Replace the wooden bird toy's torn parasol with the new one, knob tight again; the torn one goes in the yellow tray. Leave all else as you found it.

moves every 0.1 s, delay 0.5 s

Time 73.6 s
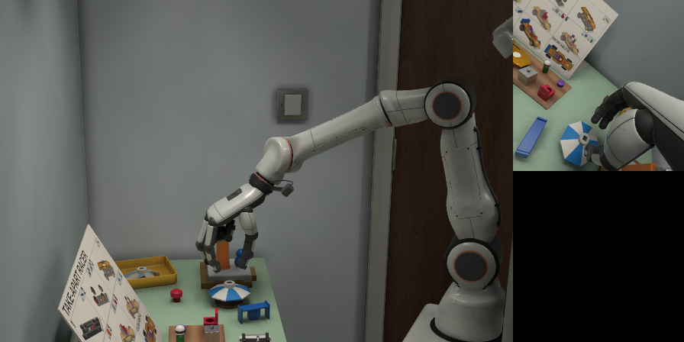C515 R485680693500600500402500481042t521535677i533598679m509598678r486557594l470555584e606576669

hold
hold
Rt500501500i500497500m500499500
Rt500506500i500493500m500495500
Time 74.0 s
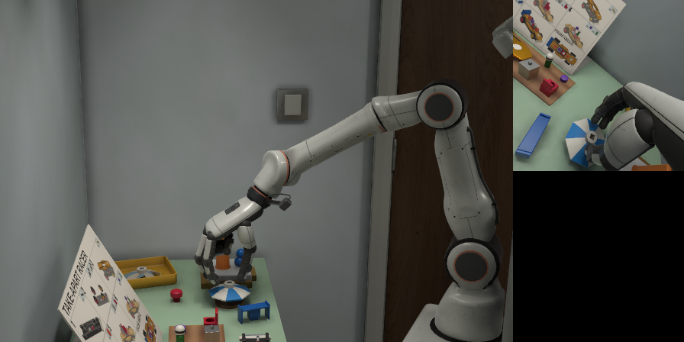C515 R484689692500600500402500481042t521535677i533598679m509598678r486557594l470555584e601577671

R501500500
Rt500506500i500493500m500495500
Rt500505500i500493500m500495500
Rt500505500i500493500m500495500
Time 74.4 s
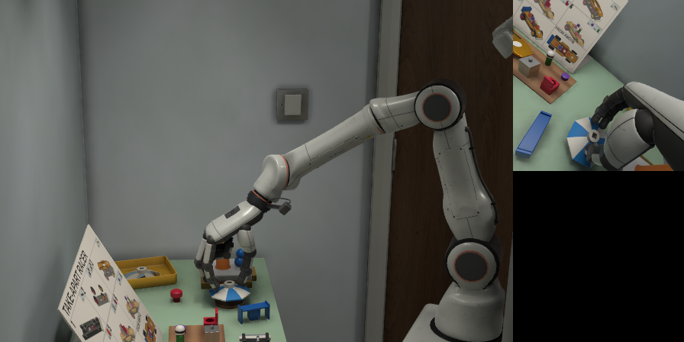C515 R485690692500600500402500481042t521535677i533598679m509598678r486557594l470555584e601577671

Rt500501499i500492499m500495500
Ri500492499m500495500
Ri500493499m500495500
Ri500497500m500494500
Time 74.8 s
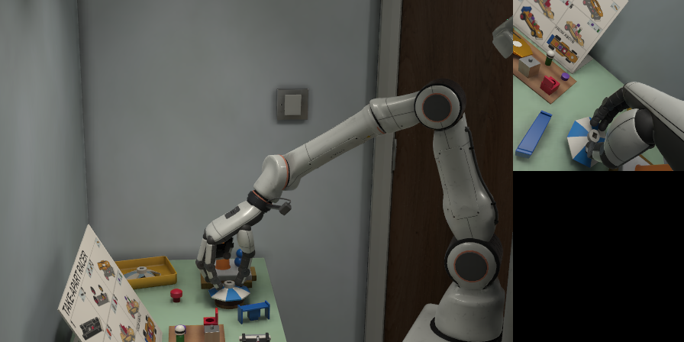C515 R485690692500600500402500481028t521541677i534589679m509592678r486557594l470555584e601577671

Rt500501500i500500499m500495500
Ri500501500m500495500
Rm500494500
Rm500494500
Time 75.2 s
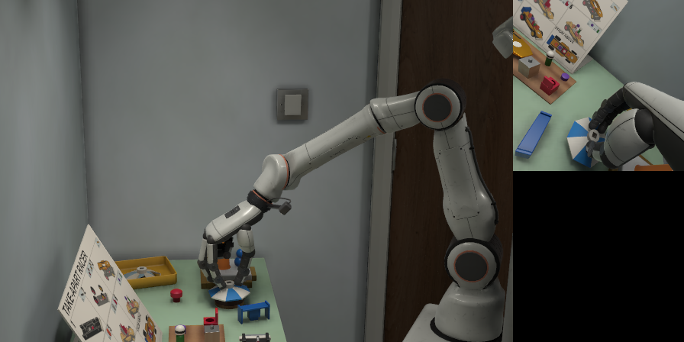C515 R484690692500600500402500481022t521540677i534581678m509585678r486557594l470555584e601577671

Rt500506499i499498499m499499499
Rt501512498i499496499m499498498r500501497l500500498
Rt501517496i499494498m499496497r500500496l501500496
Rt501516496i499494498m500494497r500500496l501501496
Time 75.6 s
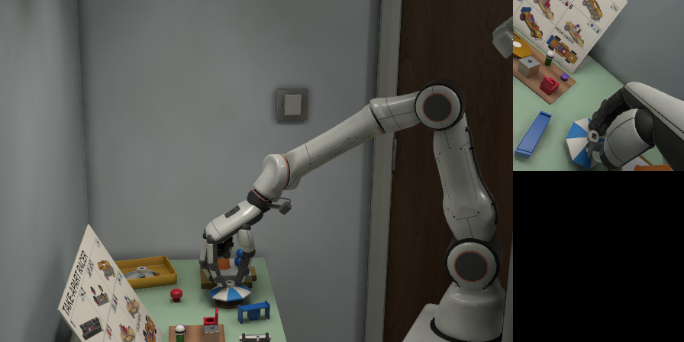C515 R484690692500600500402500481020t521539677i534581678m509580678r486557594l470555584e601577671

Rt500516496i499493497m500493497r500500496l501501496
Rr500500496l501501496
Rr500501496
Ri498493498r500501496l500501497
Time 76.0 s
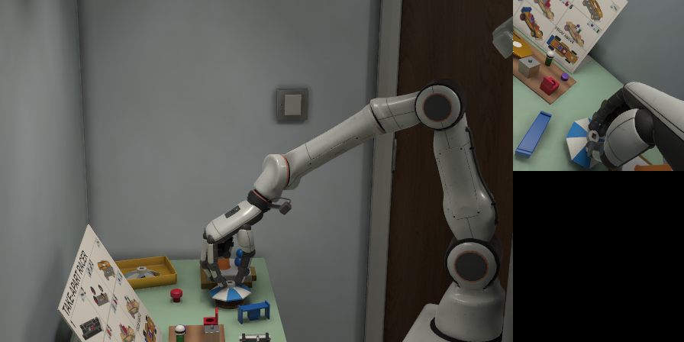C515 R485690692500600500402500481017t522541677i534580678m509579678r486557591l470555582e601577671

Rm499494498r500501496l500501497
hold
Rr499501496l500501497
hold
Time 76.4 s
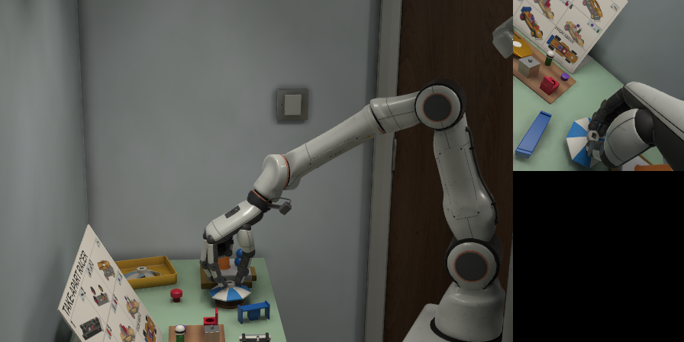C515 R485690692500600500402500481017t521542677i534580677m509579677r486557586l470557577e601577671

hold
R501495500r500502499l500501499
R501489500
R501483500
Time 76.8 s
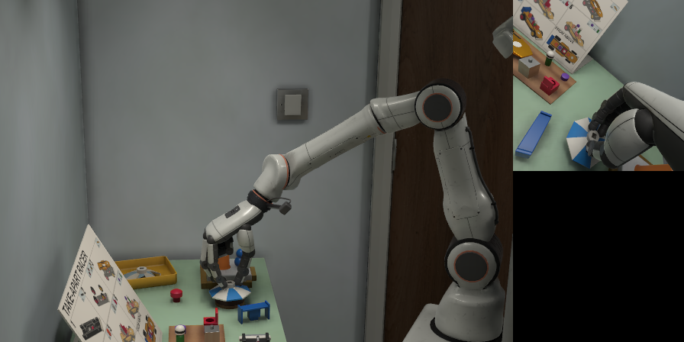C515 R485690692500600500402500481016t521542677i533580678m508579677r486558582l470558574e601577671

R501480501
R500472503
R500464506500501501500
R500457514501502504500
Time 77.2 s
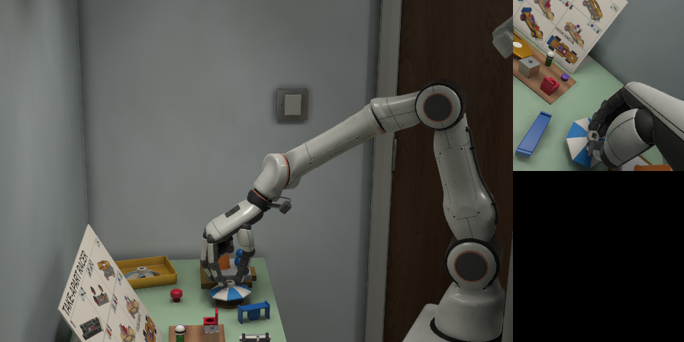C515 R485689692500600500402500481016t521542677i533580678m508579678r486559580l469559572e602577671

R499455523501502506500
R498458532501503506500
R497464539502504506500
R495473545502505503500
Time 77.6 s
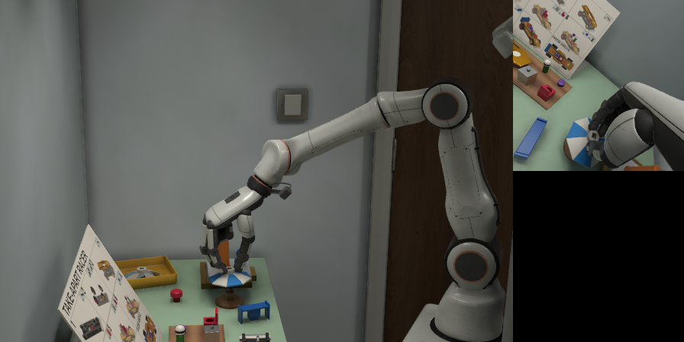C515 R484676693499600500402499482016t521542677i533580678m508579678r486560580l469559572e607576669

R493480548501505500500
R492489549499505495500
R493495544497505493500
R494503532497504493500
